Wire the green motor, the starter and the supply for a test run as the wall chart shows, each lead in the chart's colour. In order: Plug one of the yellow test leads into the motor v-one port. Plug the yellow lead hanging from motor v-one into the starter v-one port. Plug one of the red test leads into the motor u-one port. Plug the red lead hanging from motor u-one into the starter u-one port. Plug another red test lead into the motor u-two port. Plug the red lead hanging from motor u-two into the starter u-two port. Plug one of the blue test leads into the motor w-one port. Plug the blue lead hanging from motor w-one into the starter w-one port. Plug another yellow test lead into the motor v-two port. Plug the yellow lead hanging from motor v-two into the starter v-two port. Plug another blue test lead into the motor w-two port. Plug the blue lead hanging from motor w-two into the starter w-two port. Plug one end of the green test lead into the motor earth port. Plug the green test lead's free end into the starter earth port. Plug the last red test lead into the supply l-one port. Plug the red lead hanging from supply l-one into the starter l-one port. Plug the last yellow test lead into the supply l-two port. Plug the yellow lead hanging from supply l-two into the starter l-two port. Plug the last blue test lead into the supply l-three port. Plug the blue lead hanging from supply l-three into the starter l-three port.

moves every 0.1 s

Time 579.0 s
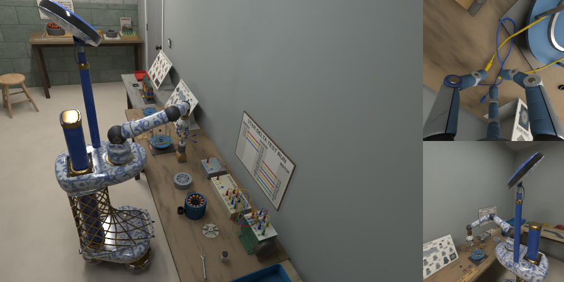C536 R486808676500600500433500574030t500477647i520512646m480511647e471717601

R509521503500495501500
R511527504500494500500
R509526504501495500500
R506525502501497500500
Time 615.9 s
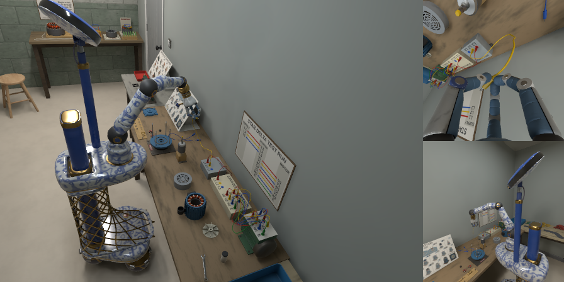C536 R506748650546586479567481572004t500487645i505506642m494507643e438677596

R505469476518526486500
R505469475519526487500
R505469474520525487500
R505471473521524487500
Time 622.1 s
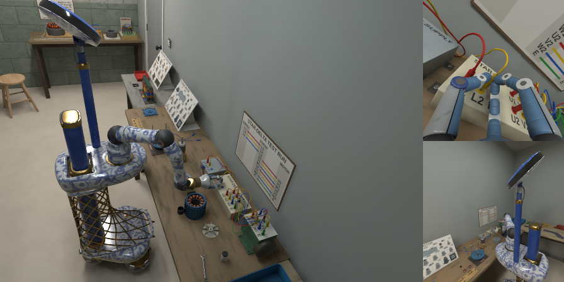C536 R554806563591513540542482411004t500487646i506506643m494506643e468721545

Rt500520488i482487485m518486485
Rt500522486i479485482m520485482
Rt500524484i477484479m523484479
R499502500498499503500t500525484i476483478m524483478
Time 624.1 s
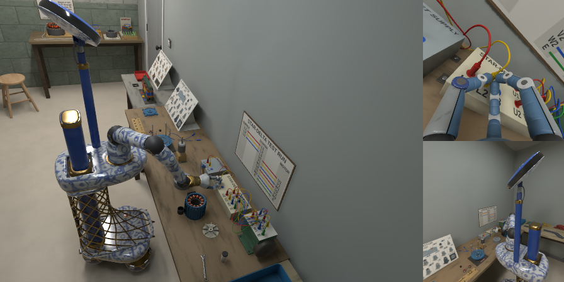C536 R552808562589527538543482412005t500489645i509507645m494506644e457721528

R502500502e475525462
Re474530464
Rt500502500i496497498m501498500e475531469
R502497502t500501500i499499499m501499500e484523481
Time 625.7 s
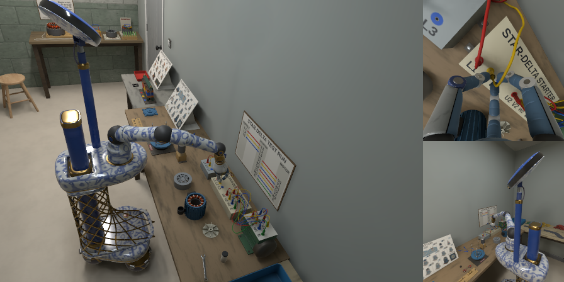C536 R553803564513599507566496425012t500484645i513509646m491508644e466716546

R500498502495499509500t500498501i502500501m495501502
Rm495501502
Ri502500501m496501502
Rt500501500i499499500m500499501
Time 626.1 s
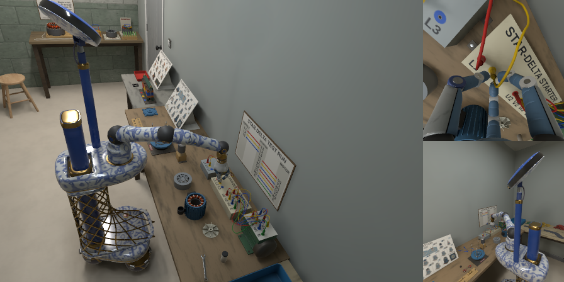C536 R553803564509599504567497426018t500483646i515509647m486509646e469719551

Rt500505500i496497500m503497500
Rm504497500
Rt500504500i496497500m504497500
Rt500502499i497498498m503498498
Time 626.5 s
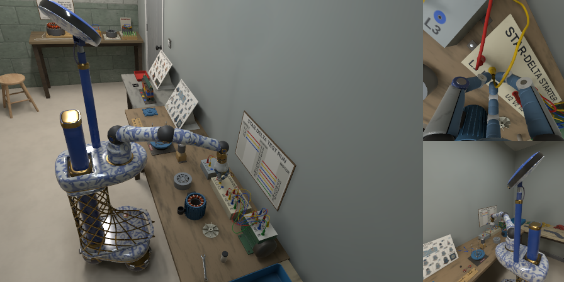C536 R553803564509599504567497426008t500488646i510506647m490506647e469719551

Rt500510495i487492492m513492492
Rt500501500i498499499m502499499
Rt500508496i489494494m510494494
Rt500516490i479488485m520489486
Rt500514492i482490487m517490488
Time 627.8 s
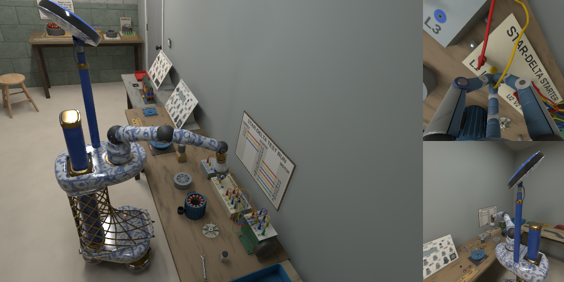C536 R552804564510599504567496426000t500491645i508504645m495503644e469718550

R500517501t500516490i478488484m519489485e503510497
R500516501t500518489i476487482m521488484
R499512500t500519489i474486481m522487483
Rt500520487i473485479m524486481
hold
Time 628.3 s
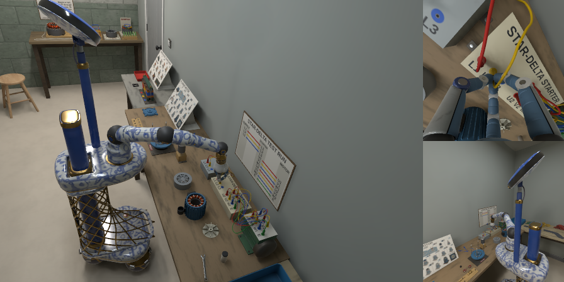C536 R553805564510599504567496425000t500491644i508504644m495503643e469719550

hold
R500507500t500514491i480489485m517490487
R500500500t500499498i496499496m501500498
R500488500500501501500t500488502i509506502m487507503
R499474501499501500500t500486503i512508503m485509504
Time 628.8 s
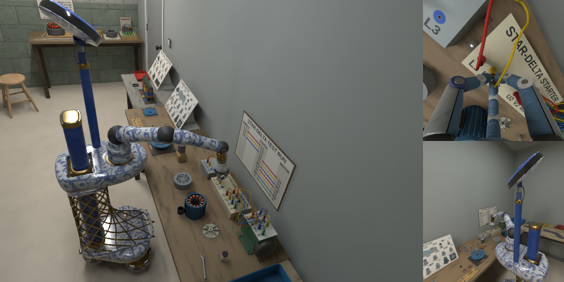C536 R553802564509599504566497425011t500485645i511506644m490506644e469719550

R496458505498499500500t500488503i513508503m485509504
R494452512497495502500t500495501i506504502m493504502
R491458525496486506500t500499500i502501500m498501500
R487468539494477511500e509500529
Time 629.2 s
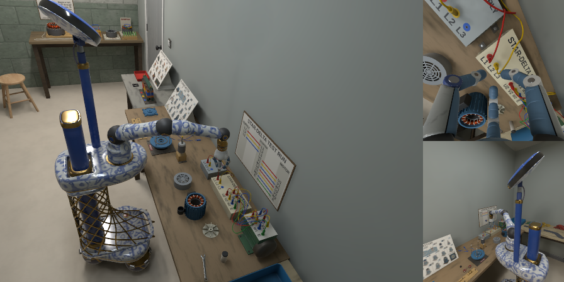C536 R549784571505600500576497435030t500477647i520512647m480512647e467710555

R486477547494471514500
R486484549495469514500
R485487550496468513500
R484488550497467511500
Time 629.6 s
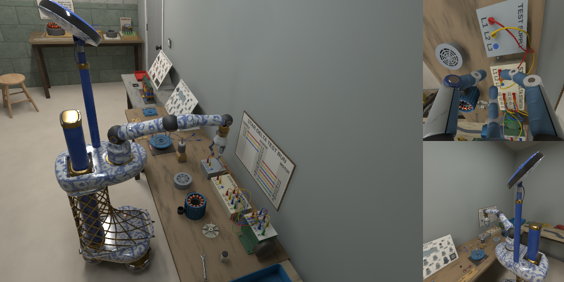C536 R544778589489599493595508469030t500477647i520511646m480511646e472714571

R483487550498466508500
R483487549498466505500
R483487548498466503500
R483487548498466501500e494491522
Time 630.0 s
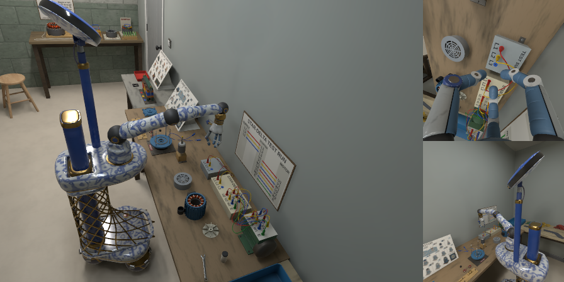C536 R536771612488598483596516524030t500477647i520511646m480511646e472712584

R483487548498466501500
R483487548498466501500
R484487548497466502500
R484487548496466503500
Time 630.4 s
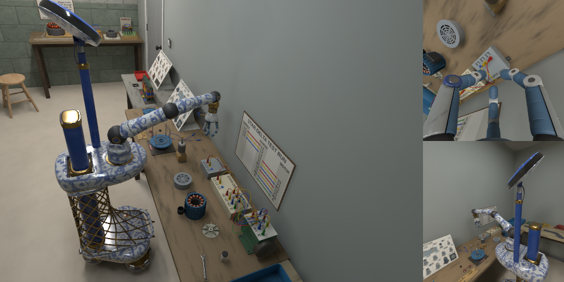C536 R530766632497597475572519566030t500477647i520511646m480511646e468709595

R484488547497467504500
R483488547499467504500
R484487546501466505500
R484486546504466507500
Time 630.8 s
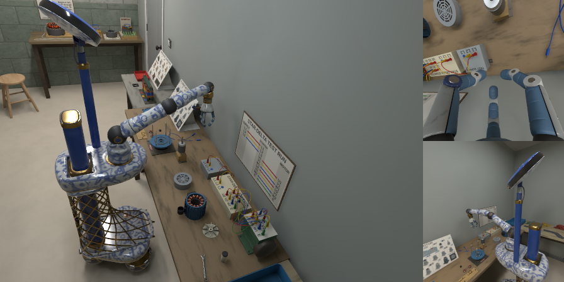C536 R523760652503597475531523592030t500477647i520511646m480511646e464710609

R485487546507467507500
R485488544509469507500
R487489537509473506500
R490491531509477504500
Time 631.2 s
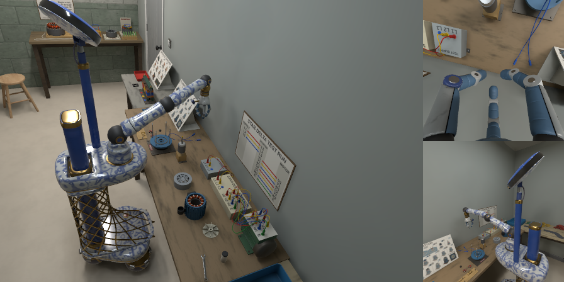C536 R517756670502599488488512599030t500477647i520511646m480511646e460714622

R492492528508479503500e486515529
R491493524507481503500e485516528
R492497516504488502500e491509515
Re497503504
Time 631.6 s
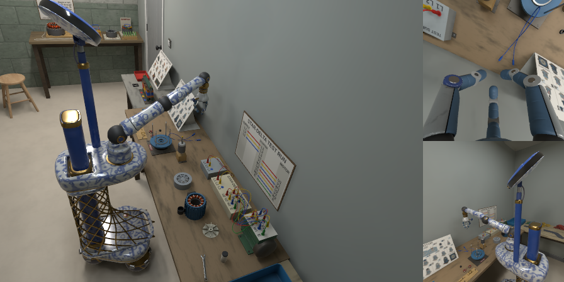C536 R514754678500600497466503594030t500477647i520511646m480511646e455719631

hold
hold
R500500500500500500500
B500501500
B502507500
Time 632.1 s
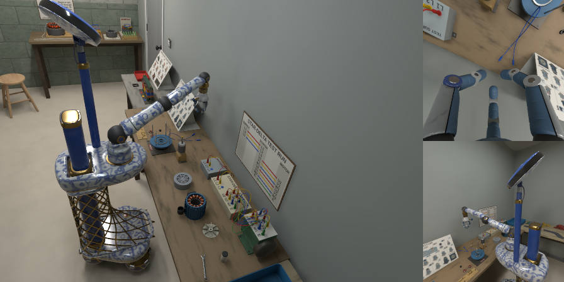C536 R514754678500600497466503594030t500477647i520511646m480511646e455719631

B506519501
B510531501
B511534501
B508527501
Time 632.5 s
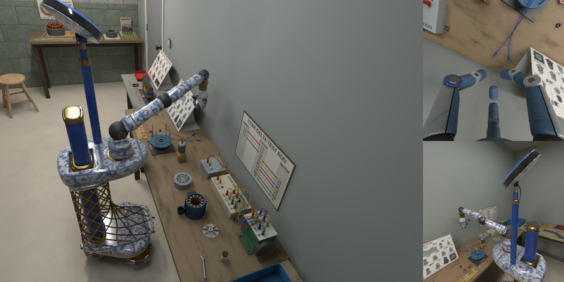C536 R513754688500600497466503594030t500477647i520511646m480511646e454719643

B504514500
hold
hold
hold
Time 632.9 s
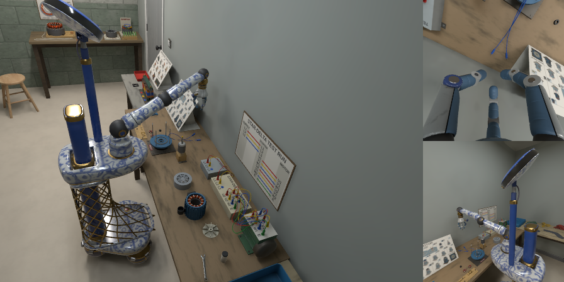C536 R512753693500600497466503594030t500477647i520511646m480511646e453719646

hold
hold
hold
R500512501498494501500e506498490
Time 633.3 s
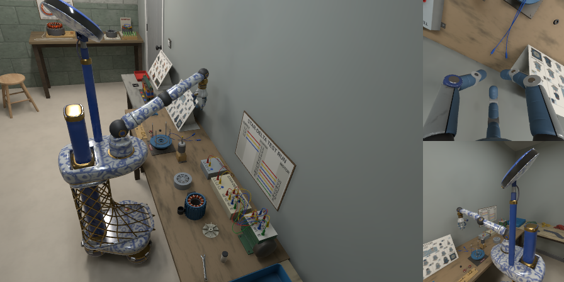C536 R512754693500600497466503594030t500477647i520511646m480511646e453719646

R500526501497488502500e511499488
R501539502496483503500e509509493
R501546502495482503500e508516499
R500548503497486503500
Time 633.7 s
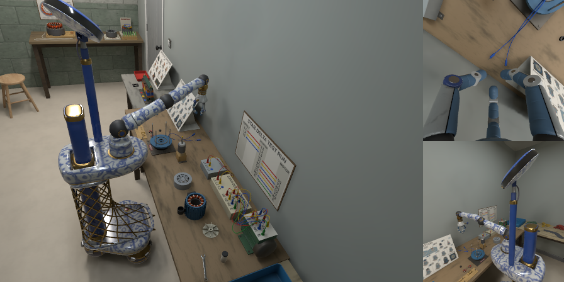C536 R512766693498600492449506586030t500477647i520511646m480511646e457722643

R501547502
R501547501503503500500
R500549502505510498500
R500550501506513498500
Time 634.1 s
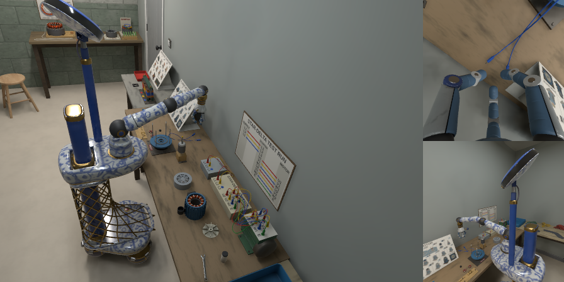C536 R513786694497600491445506583030t500477647i520511646m480511646e463724636

R500548501507513498500
R500540501506510498500
R500528499504506498500
R500515499
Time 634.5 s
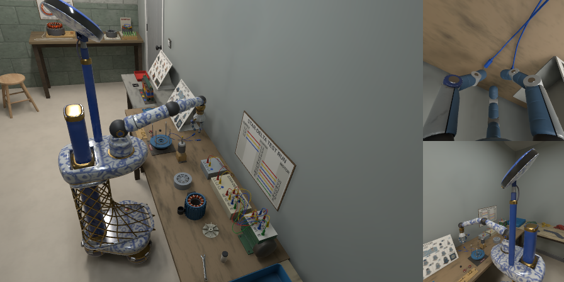C536 R513805695499600499459501591030t500477647i520511646m480511646e467726630

hold
R500500500
hold
R500501500
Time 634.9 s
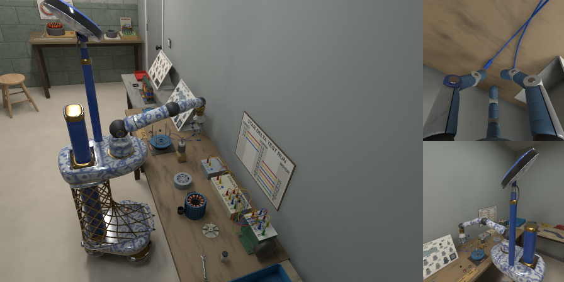C536 R513808695500600500460500592030t500477647i520511646m480511646e467727630

R501510498500503500500
R501521497500506501500e504513497
R502526496501507501500
R502526496501506500500
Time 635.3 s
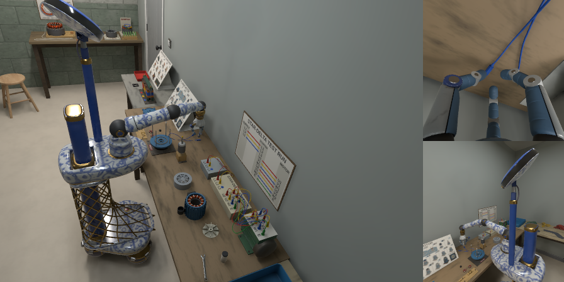C536 R514816693499600500467499594030t500477647i520511646m480511646e468731629

R501526498500504500500
R500525500
R500521500
R500514500
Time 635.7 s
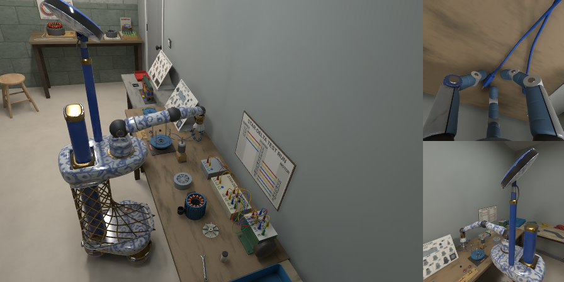C536 R514826693499600500469500595030t500477647i520511646m480511646e469736630

R500511500
R500509500
R500510500
Ri499500500m501499500
Rt500505499i494496498m506496498
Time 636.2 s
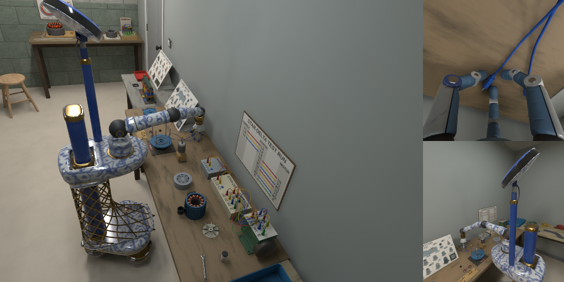C536 R514827693500600500470500595030t500477646i520512646m480512646e469738631

Rt500509497i488493495m512493495
Rt500515493i481489490m519489490
R500509501t500522489i476486483m524486483
R500507499i482489487m519488486
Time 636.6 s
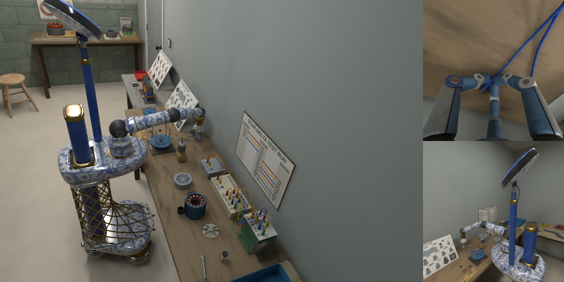C536 R514828692500600499470501595005t500485642i507505640m494506640e469738631

Rt500516493i485490490m514490490
Ri486491491m513490491
R499505500t500514494i487491491m512490491
Rt500513494i488491492m511490492
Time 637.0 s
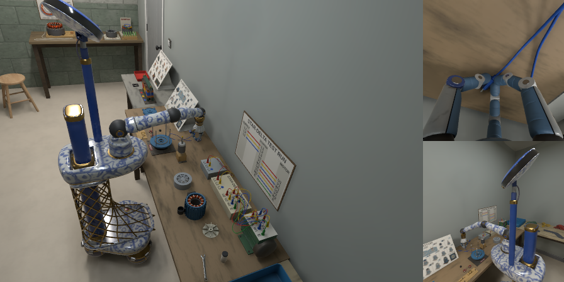C536 R514827692500600500469500595005t500486643i507506640m495507641e469738630

Rt500511496i490492494m509492494
Rt500509497i493494496m506493496
R499505500t500511496i491493495m508492495
R499500500t500519489i481487485m518486485
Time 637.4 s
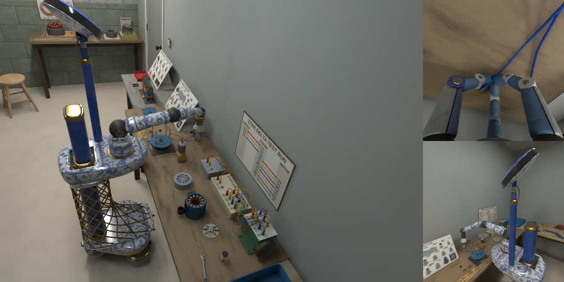C536 R514827692500600500469500595005t500486643i507506641m494507641e469737630

R499493500t500521488i479486483m520485483
R500486500t500522487i479486482m521485482
R500481499t500517491i484489489m515488488
R500478500t500514493i487490491m512489491
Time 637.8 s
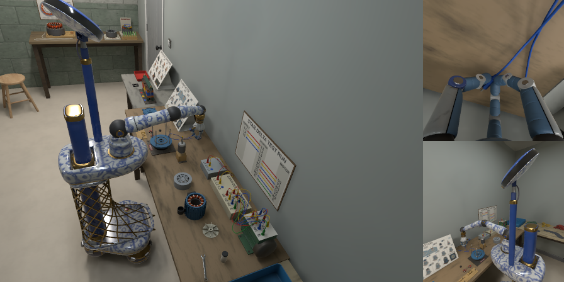C536 R514821692500600500469500595004t500487644i506506641m495507642e469734629

R500477500
R500484500t500515492i486490490m513489490
Rt500516492
hold
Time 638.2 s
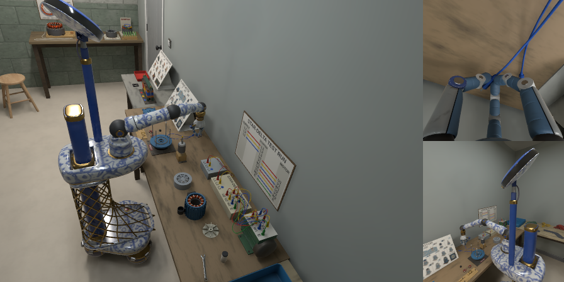C536 R514816692499600500469500595004t500486644i506506642m495507642e469730628

Ri486489490m514489490
R500497500
R499487499500500499500
R498475498500501497500i486490490m513489490e499482492
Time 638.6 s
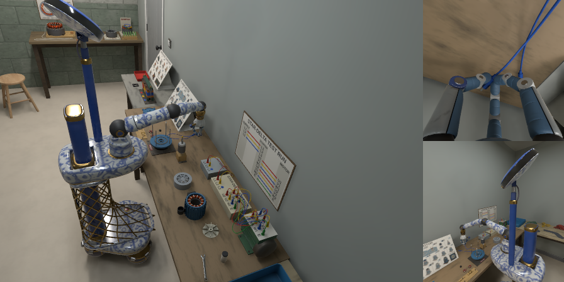C536 R514813692501600500470500595004t500486645i506506642m495507642e468729628

R495462494501510495500e497468484
R493455490503521493500
R491454488506528492500t500517491i485489489m514488489
R490457486508531493500t500519490i483488487m516487487
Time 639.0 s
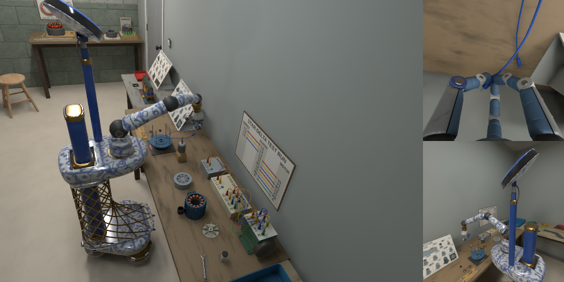C536 R511795689512599504500496600004t500487645i506506642m495507643e465711620

R490459486510532494500t500521488i480486484m519486484
R490459486511533495500t500522487i479486483m520485483
R491458485511533495500m520484482
R492458484511532495500
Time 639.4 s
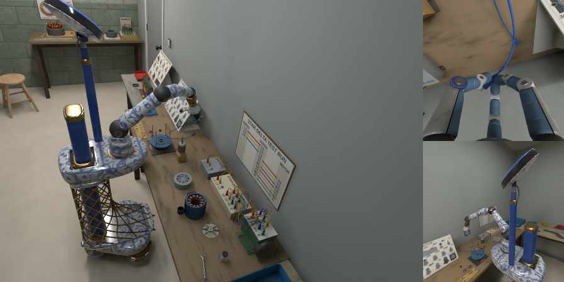C536 R508779684523597511539481590004t500487645i506506643m495507643e454691611

R494457483510532495500e467465485
R495456482510532495500e466470488
R498456480508532495500
R500456478507533495500
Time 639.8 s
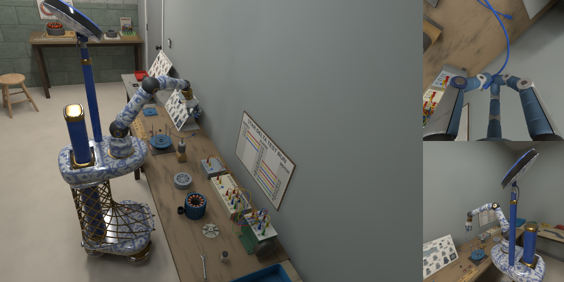C536 R506758675538592509576464554004t500487645i506506643m495507643e439678606

R501455477507532494500
R502455477507532493500
R502455476508531492500
R502457475510530491500
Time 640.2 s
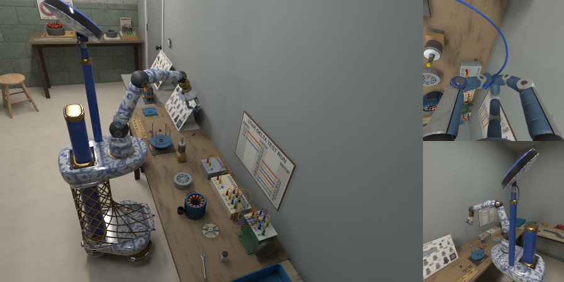C536 R507739665549587500586451511004t500487645i506506642m495507643e425670604

R503462470512529489500
R504469465515527488500
R506479458519524486500
R506489453521520485500
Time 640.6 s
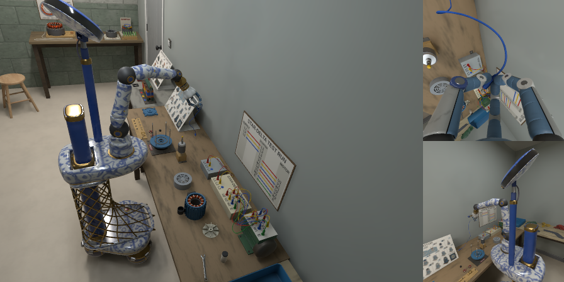C536 R509728651562578498575440472004t500487645i506506642m495507643e408665601

R506499451522515486500
R507506450523512486500
R508509450524510486500
R508510450525508487500
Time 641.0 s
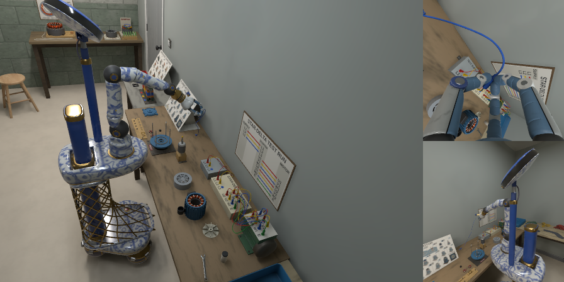C536 R513729628580560510551443435004t500487645i506506642m495507643e391664598

R508511451525507488500
R509513452524505489500
R512520457521502490500
R514528462518499493500
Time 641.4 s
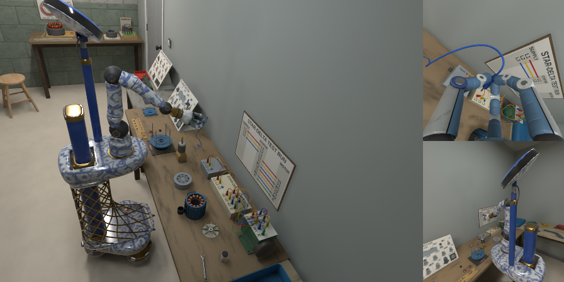C536 R517734611588544521540459418004t500487645i506506642m495507643e393663595

R516535469512497495500
R516541477508495497500t500519488i482487485m518486485
R516544482505494498500t500521488i480486484m519485484
R517544483503493499500t500516492i486489490m513488490
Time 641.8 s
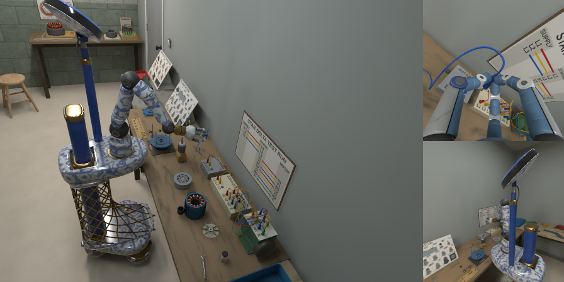C536 R525753599587536533544468416004t500487645i506506643m495507643e416666590

R517544484503493499500t500515492i487490490m513489490
R517545485503493499500e556529476
R518546486504494498500
R519545487505494497500t500517491i485489489m514488489
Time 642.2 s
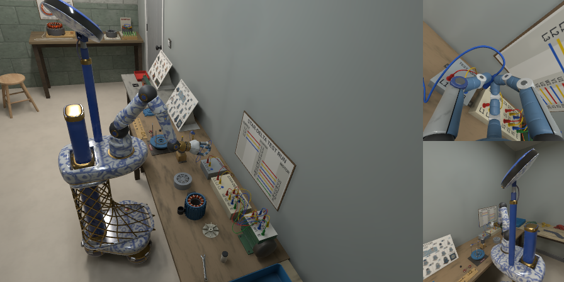C536 R532773593584532543552471419004t500487645i506506643m495507643e440678581

R522543494509495496500t500519489i483487486m517486486
R525543501513496496500t500521487i480486483m519485483
R521544505513498496500t500522486i479485482m521484482
R515544506511500497500t500523486
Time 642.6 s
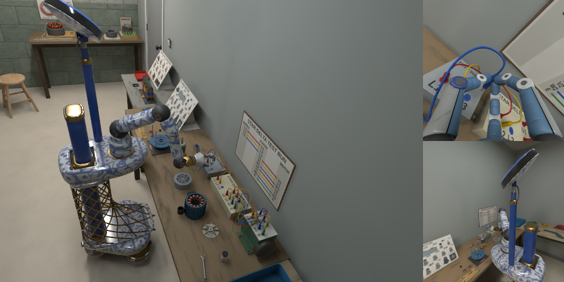C536 R541791594583520552555482418004t500487645i506506643m495507643e459699571

R508538505
R503528502
R500514501500500500500i478485482
Rt500517490i484488488m515487487
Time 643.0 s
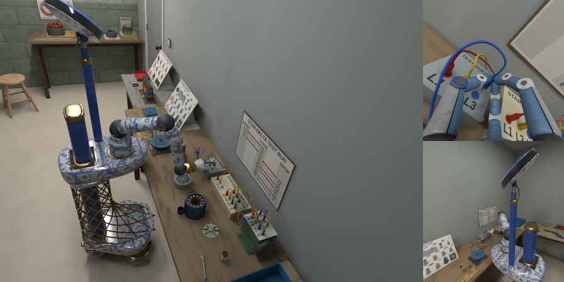C536 R542801595584517552555484418004t500488645i506506643m495507643e466712568

Rt500515492i486489490m513488490
R500500500
R499501500
R496505500501501500500m514488489
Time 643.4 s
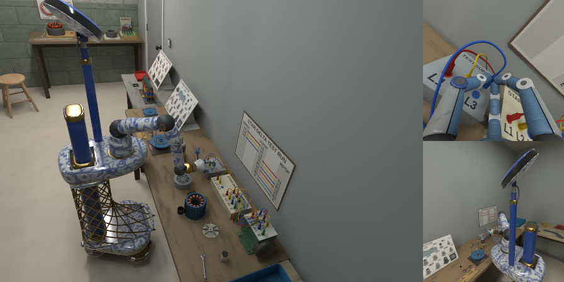C536 R542802595584517552554484418004t500487645i506506643m495507643e466712568

R494508500502501501500
R495507500
R498505500501500500500
hold
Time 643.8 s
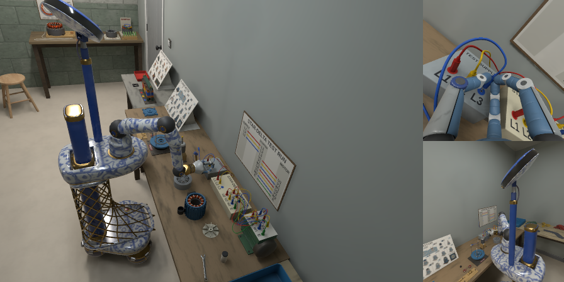C536 R540805595584517552554486417004t500487645i506506643m495507643e466715567

hold
hold
R500501499500500499500
R501502499499500499500
R501502499
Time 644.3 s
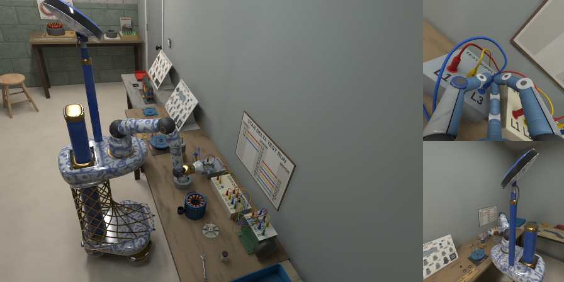C536 R540805594584516552554485417004t500487645i506506643m495507643e467716567

R501502500
R501502500
R501502500
R500502500
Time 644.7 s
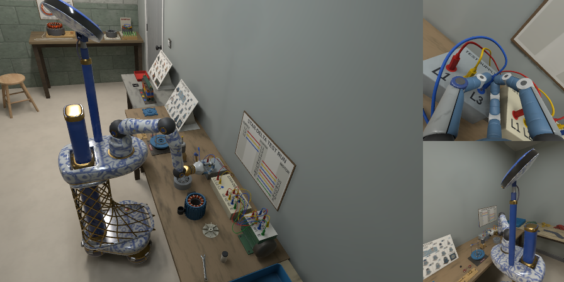C536 R541806594584516552554485417004t500487645i506506643m495507643e467716567

R500503500t500517490i484488488m515488488
R500503500500500500500t500520488i482487485m517486485
Rt500522487i479485483m520485483
Rt500523486i478485481m521484481
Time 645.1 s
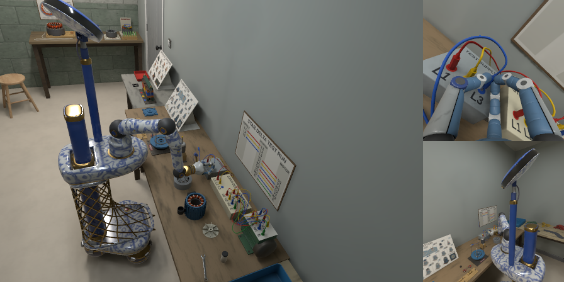C536 R541806594584516552554485417004t500487645i506506643m495507643e467717567

hold
Rt500524485i477484480m522483480
R498503499498500503500t500524484i476483478m523482478
R497504499496500506500t500525484i475483478
R496505498495500508500
